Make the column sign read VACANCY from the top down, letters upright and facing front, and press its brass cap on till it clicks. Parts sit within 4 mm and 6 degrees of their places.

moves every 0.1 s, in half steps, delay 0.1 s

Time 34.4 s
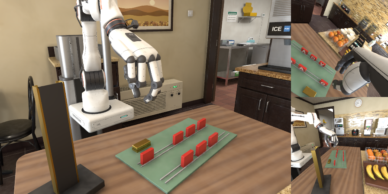C519 R503553399500600500572500431033t521539677i534593678m509593678r486557594l469556584e434478513

R566570549
R565570548501502498500
R561570546500504500500
R561572546
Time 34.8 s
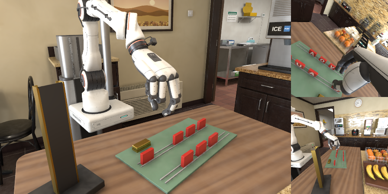C519 R516566408500600501571501429033t521539677i534593678m509593678r486557594l469556584e435479513

R559576545501502498500
R553572540501502498500
R539560529
R524544518
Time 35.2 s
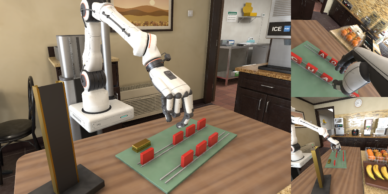C519 R530584418499600501569501428033t521539677i534593678m509593678r486557594l469556584e441480510

R507520508
R501502503
hold
hold
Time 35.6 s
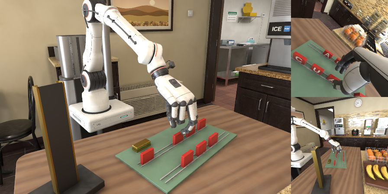C519 R533589420500600501569501428033t521539677i534593678m509593678r486557594l469556584e442480509

hold
hold
R497498498
R495498497
hold
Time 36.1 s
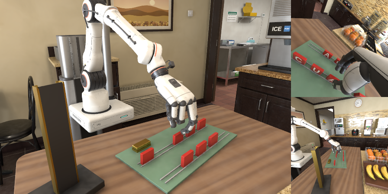C519 R532588420500600501569501428033t521539677i534593678m509593678r486557594l469556584e442480509

hold
R499500502
R498508503498502499500
R496518502t500503500i500497500m500496500
R496522502t500506500i500494500m500494500
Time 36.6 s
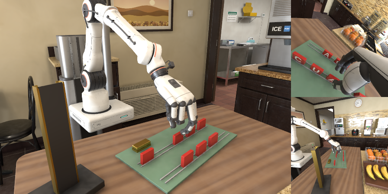C519 R532590420500600501568500427033t521539677i534593678m509593678r486557594l469556584e443480509

R497520501499500502500m500494500
R499520502t500505500i500494500m500494500
R499518502t500505500i500494500m500494500
R497510501t500505500i500494500m500494500
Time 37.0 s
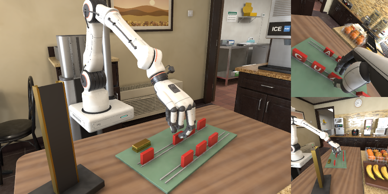C519 R532595420499600500568501427019t522546677i534586678m508585678r486557594l469556584e444481507

R497502501t500505500i500494500m500494500
Rt500505500i500494500m500494500
Rt500500499i500494499m500499499
R497500501t500505498i499498499m500497498r500500499
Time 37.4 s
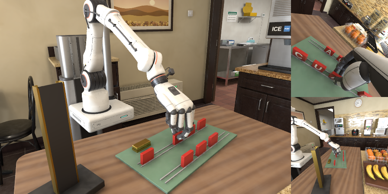C519 R532596420499600500568500427009t522549677i534580679m509580679r486557594l469556584e444481507

Rt501511496i499497498m500496497r500500496l501500497
Rt501516496i499496498m500494497l501501496
Rt501514496r500500496
R497488501i498494498r500500496l501501497
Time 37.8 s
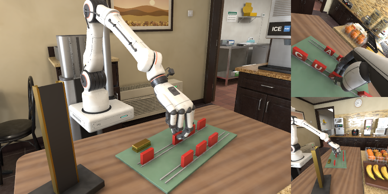C519 R532596420499600500568501427007t522551676i534580678m509580678r486557590l470557581e444481507

R497468498r500500496l501501497
R486444492r500501496l501501497
R471424481t501512497r500501496l500501497
R457414471500498500500
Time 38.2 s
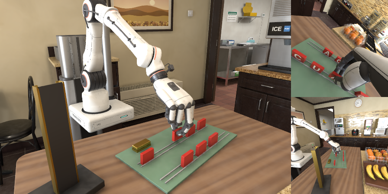C519 R530588419499600500568500427007t522551676i533580678m509580678r486558585l470558577e440479510

R447412463500496500500r499501496l500501497
R442412460500496500500
R439414458500496500500t501512496r500501497l500501497
R437420457500496500500r500502498
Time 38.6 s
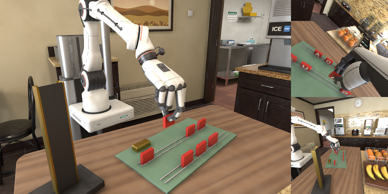C519 R519569411500600499570499429007t522551677i533580678m509580678r486559581l469559574e435478514

R434418454500496500500
R433420453500496500500
R433424455
R433426453500498500500
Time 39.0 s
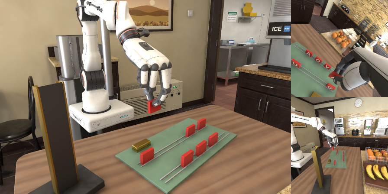C519 R507554402501600499572499431007t522551676i533580678m509580678r486560579l469560572e433478514

R433428453500496500500
R431430452499496502500
R429430451499498502500
R427432450500498500500
